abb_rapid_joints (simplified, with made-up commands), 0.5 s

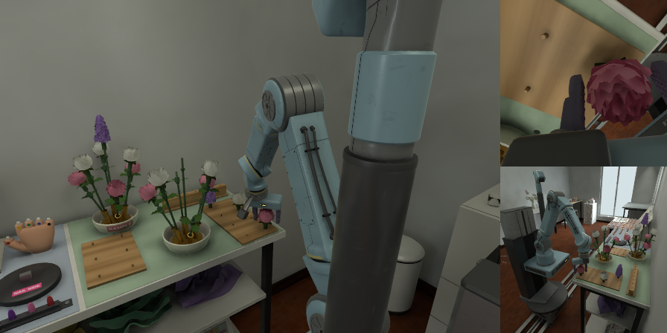R joints 1 22 -16 118 -12 36 28, 501 -133 47, 15 -17 -97, -77 -64 0, 61. Torso joints 357. Base. Camera -179 392 534, 76 -55 -35, -59 -81 0
MoveAbsJ [0.9,21.7,-15.8,117.5,-12.1,35.6,28.3], v10, fine, tool0;
g_MoveTo 60.7;
Set_torso [357.0];
Set_base [0.0,0.0,0.0];

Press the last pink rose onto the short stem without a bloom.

MoveAbsJ [0.9,21.7,-15.9,117.5,-12.1,35.7,28.5], v10, fine, tool0;
g_MoveTo 20.0;
Set_base [0.0,-0.1,0.0];
